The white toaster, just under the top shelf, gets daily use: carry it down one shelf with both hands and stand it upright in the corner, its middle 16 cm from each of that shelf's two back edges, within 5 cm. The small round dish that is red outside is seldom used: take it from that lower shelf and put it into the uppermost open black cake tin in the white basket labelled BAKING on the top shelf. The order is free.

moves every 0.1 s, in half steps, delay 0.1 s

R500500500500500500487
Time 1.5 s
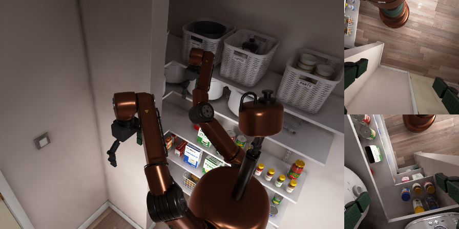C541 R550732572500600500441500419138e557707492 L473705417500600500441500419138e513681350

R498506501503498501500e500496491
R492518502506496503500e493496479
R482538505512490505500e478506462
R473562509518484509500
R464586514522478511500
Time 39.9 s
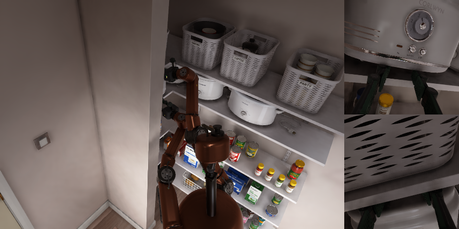C541 R489716598424535555558501581067e558758502 L497764587435504576576499565050e518801460

R566506445496500493500e492480432 L561458448
R575508441495502491500 L567460443506504508500
R579512439495502491500 L571464441
R580514441493502490500e491494448 L571466441
R580514441493500490500e490498460 L571466441506502508500
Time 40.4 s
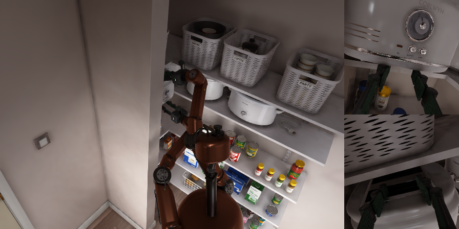C541 R504715588426538555560500580067e556754488 L512763577436505577577499564050e512800458

R580512441493500490500 L572464443507502510500
R580512441495502491500 L572464443507504510500
R579512439495502491500 L571464441
R579516439494502492500 L571470441
R576532442493500490500 L568484444506502508500
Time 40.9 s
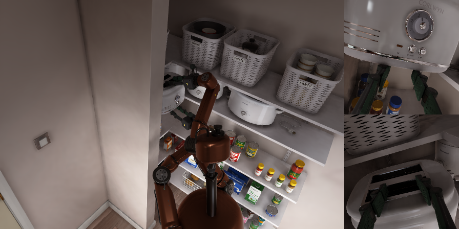C541 R521715575428542555561500579067e556752478 L529763564438504578578499563050e512799458

R570550448494502492500 L562502450506504508500
R555572458 L546524458
R539588466496502493500 L530542466
R527600475 L521554476506502508500
R524606481e462532457 L517558480506504508500
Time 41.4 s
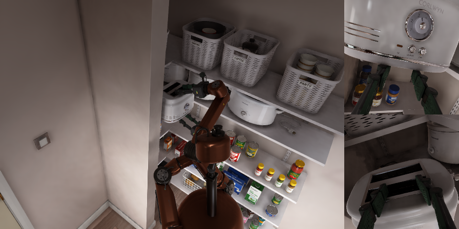C541 R535724565430546555562500578067e554753467 L543771553439504579579499561050e513803460

R520608483497502495500 L514560484
R518608482 L510562484
R514610484 L509562486506502508500
R514610488497500495500 L506564490
R513610491 L504562491505502506500
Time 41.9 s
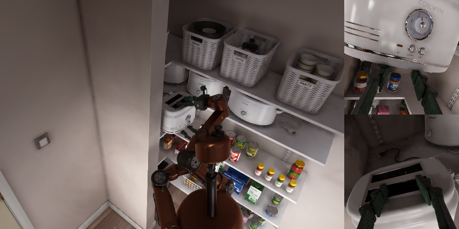C541 R540744562432546556564500577067e546760459 L548792550440504580580499560050e510815462

R509606491497500495500e469534480 L503560492
R504596491e475530482 L499548494
R505582493497500495500 L496536497
R503564494 L493518499
R503548494 L494502501
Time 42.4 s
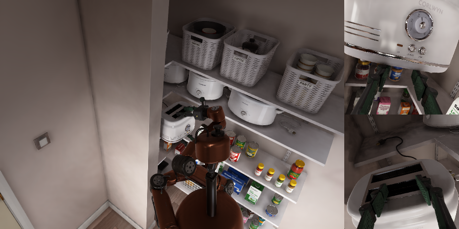C541 R541763561432547556564501577067e540767455 L550810548441504581581498559050e508825463

hold
hold
hold
L493472499
L493472499506500508500
R502520495 L493474499
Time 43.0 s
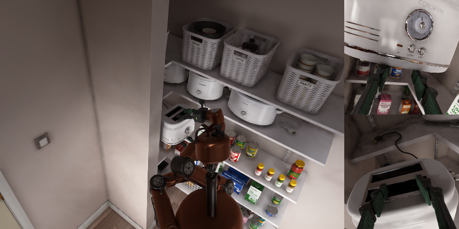C541 R541767561432548556564501577067e538768455 L550814548441505581581499559050e508828463

R503526496 L494480501
R504538498500498496500 L496492502505498506500
R504558500500496496500 L498512505
R506578503499494494500 L500532509504496507500
R508598507499494494500e483518515 L503552514503494505500
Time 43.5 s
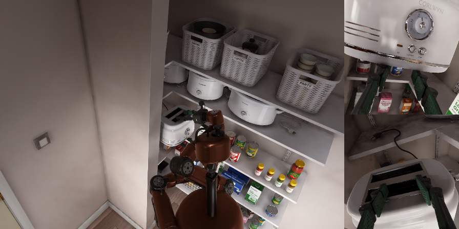C541 R541772562432548555563501577067e538769456 L550819549441506580580499559050e508829463

R511610512499492494500e482518523 L505562518503492505500
R515614515499494494500e483518532 L509568522503492505500
R516616519497494495500e481518541 L508568525501494506500
R517614520498494492500e482518548 L510568528500494504500
R519612519498494492500e484518556 L511566530500494504500
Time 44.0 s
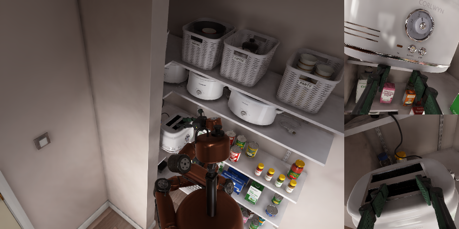C541 R543793566429549551559501581067e534772462 L553840553437509577577499564050e515839465

R520604521498494492500e487516557 L509558531503494505500
R521592518499494494500 L508548529501496506500
R517572511 L503528523501496506500
R513554504 L498510517
L494492510
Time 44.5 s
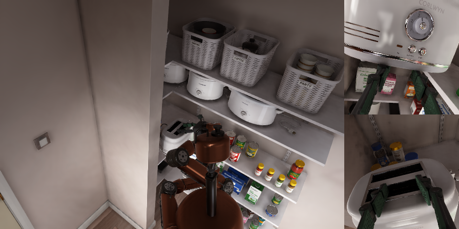C541 R546810572428550548556501583067e532774474 L557856559433511574574498567050e524848466

R507524492
hold
hold
hold
hold
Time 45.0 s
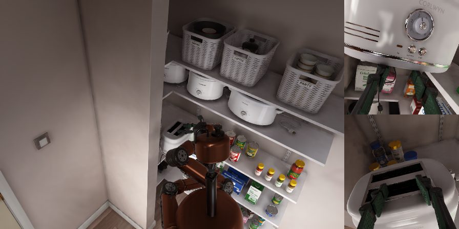C541 R546811573428550548556501583067e532775476 L557858560433511574574498567050e526849466

R506516490500498496500
hold
hold
hold
hold
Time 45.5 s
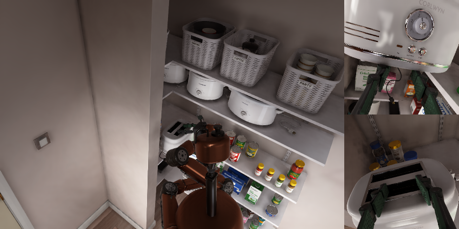C541 R547811573428550548556501583067e532775476 L558858560433511574574498567050e526849466

hold
hold
hold
hold
hold
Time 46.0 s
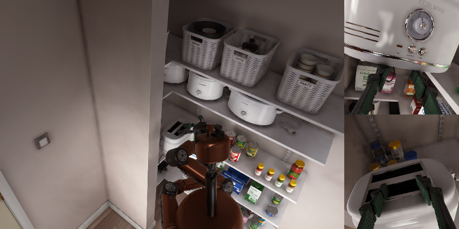C541 R547811573428550548556501583067e532775476 L558858560433511574574498567050e526849466

hold
hold
hold
hold
hold
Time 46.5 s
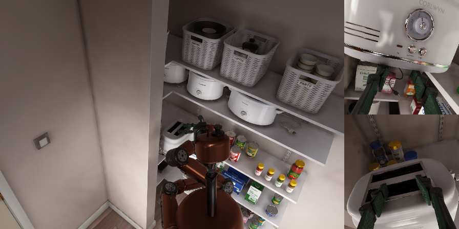C541 R547811573428550548556501583067e532775476 L558858560433511574574498567050e526849466

hold
hold
hold
hold
hold
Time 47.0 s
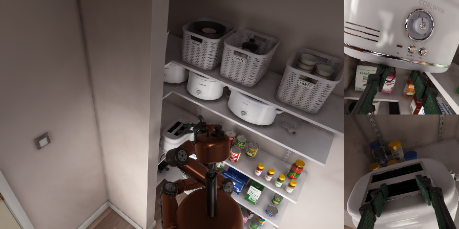C541 R547811573428550548556501583067e532775476 L558858560433511574574498567050e526849466

hold
hold
hold
hold
hold
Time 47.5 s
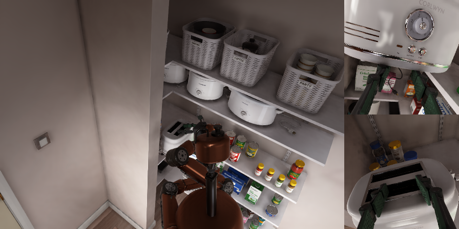C541 R547811573428550548556501583067e532775476 L558858560433511574574498567050e526849466

hold
hold
hold
hold
hold
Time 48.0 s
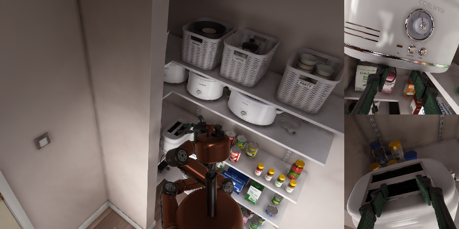C541 R547811573428550548556501583067e532775476 L558858560433511574574498567050e526849466

hold
hold
hold
hold
hold
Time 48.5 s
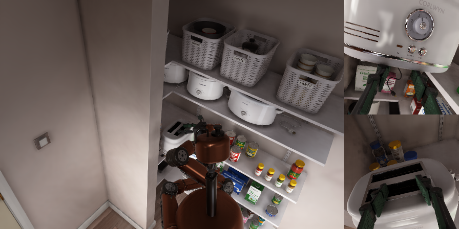C541 R547811573428550548556501583067e532775476 L558858560433511574574498567050e526849466

hold
hold
hold
hold
hold
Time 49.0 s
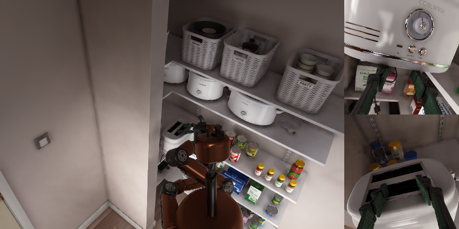C541 R547811573428550548556501583067e532775476 L558858560433511574574498567050e526849466

hold
hold
hold
hold
hold
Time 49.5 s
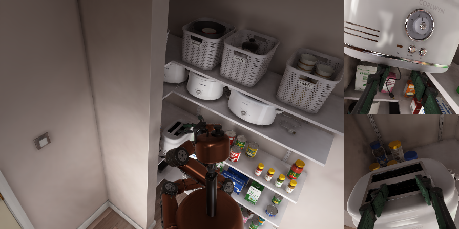C541 R547811573428550548556501583067e532775476 L558858560433511574574498567050e526849466

hold
hold
hold
hold
hold
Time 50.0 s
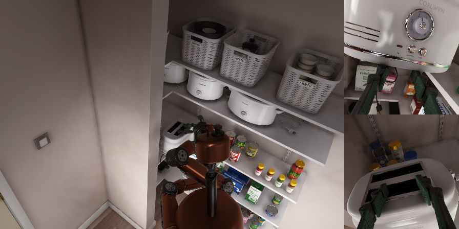C541 R547811573428550548556501583067e532775476 L558858560433511574574498567050e526849466

hold
hold
hold
hold
hold
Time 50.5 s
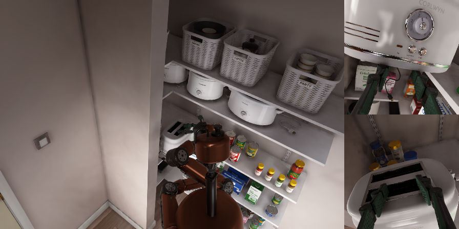C541 R547811573428550548556501583067e532775476 L558858560433511574574498567050e526849466

hold
hold
hold
hold
hold
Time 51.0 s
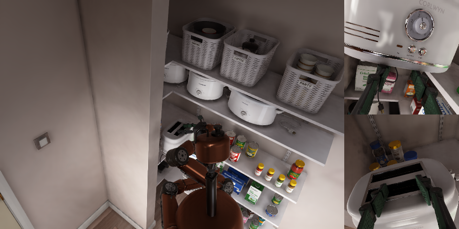C541 R547811573428550548556501583067e532775476 L558858560433511574574498567050e526849466

hold
hold
hold
hold
hold
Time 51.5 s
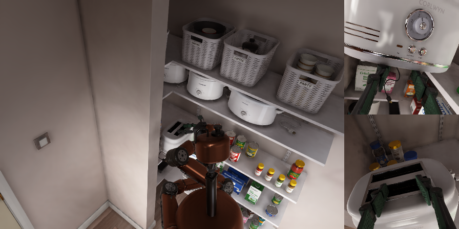C541 R547811573428550548556501583067e532775476 L558858560433511574574498567050e526849466

hold
hold
hold
hold
hold
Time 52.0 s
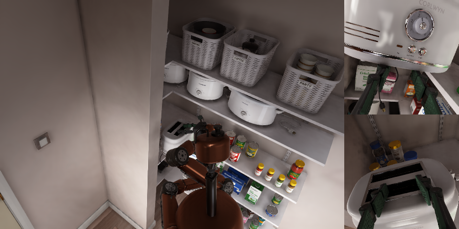C541 R547811573428550548556501583067e532775476 L558858560433511574574498567050e526849466

hold
hold
hold
hold
hold
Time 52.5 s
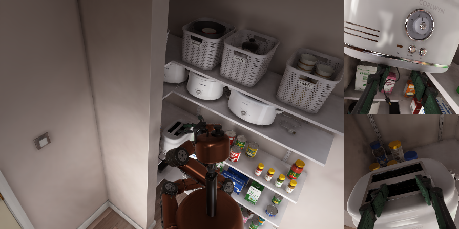C541 R547811573428550548556501583067e532775476 L558858560433511574574498567050e526849466

hold
hold
hold
hold
hold
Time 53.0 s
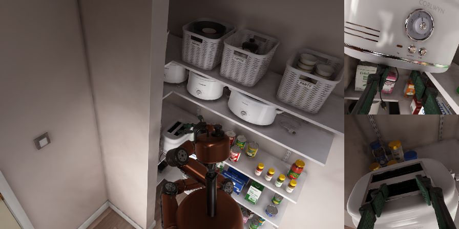C541 R547811573428550548556501583067e532775476 L558858560433511574574498567050e526849466

hold
hold
hold
hold
hold
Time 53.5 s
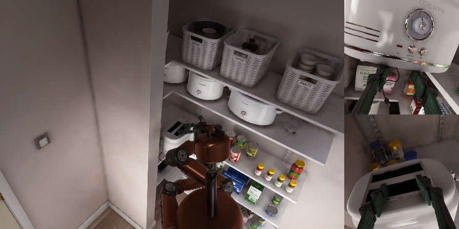C541 R547811573428550548556501583067e532775476 L558858560433511574574498567050e526849466

hold
hold
hold
hold
hold
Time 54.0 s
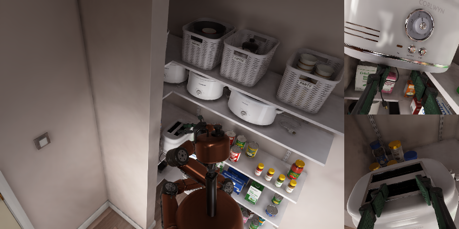C541 R547811573428550548556501583067e532775476 L558858560433511574574498567050e526849466

hold
hold
hold
hold
R503516496 L486474507
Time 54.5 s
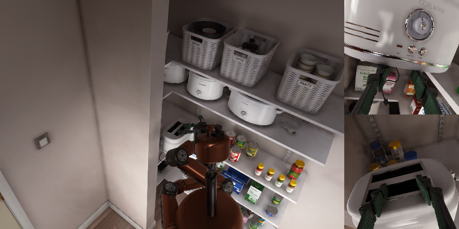C541 R547811573428550548556501583067e532775476 L558858560433511574574498567050e526849466

R499518503 L482474514
R494518514501500497500 L475474526501504506500
R491518527504504498500 L472476537501506506500
R494516541504506500500 L471476553501508506500
R498516553505508502500e493516535 L474476563501510506500
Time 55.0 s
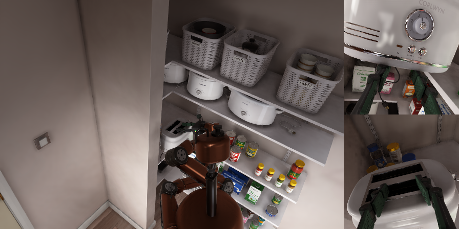C541 R544812577429549550558501581067e531777478 L555858564435512575575498566050e525848466

R507516562505510502500e498514544 L483476572500512504500
R514516562505512502500e498514544 L489476574500514504500
R522516560505514502500e499516546 L495474573500516504500
R529514559505516502500e501516545 L499476572498518505500
R535516559505518502500e500518543 L505476570497520504500
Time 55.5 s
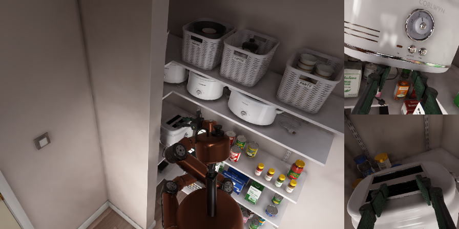C541 R545812594432543559566501575066e530779486 L555858580443513581582498558050e527846466

R537516558505518502500e498518539 L508476568497522504500
R539514554505520502500e498520535 L512474566497524504500e506472503
R540514551504522500500e496522531 L511474564498526505500e505464506
R542514550503524501500e493524526 L511474564498528505500e502466504
R543512548502526499500e490526521 L512474562498530505500
